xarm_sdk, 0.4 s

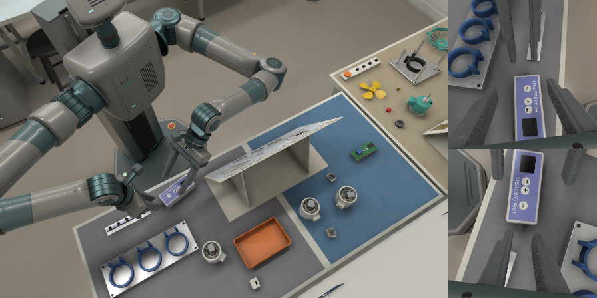R 430 -296 66, 9 29 -95, 97 -24 2, 28. L 452 -209 102, -10 -65 -75, -99 14 1, 72. Base. Camera 848 -401 1029, -32 37 -87, 80 60 -4
right.set_servo_cartesian([430.3, -295.9, 66.5, 179.0, -17.8, 76.3])
right.set_gripper_position(184)
left.set_servo_cartesian([451.7, -209.1, 101.9, 179.4, -41.5, -97.9])
left.set_gripper_position(481)
base.move(0.0, 0.0, 0.0)

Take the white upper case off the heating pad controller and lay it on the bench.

right.set_servo_cartesian([428.8, -289.8, 67.1, 180.1, -16.1, 77.8])
left.set_servo_cartesian([442.6, -222.1, 83.8, 179.8, -42.2, -102.1])
base.move(0.0, 0.2, 0.0)
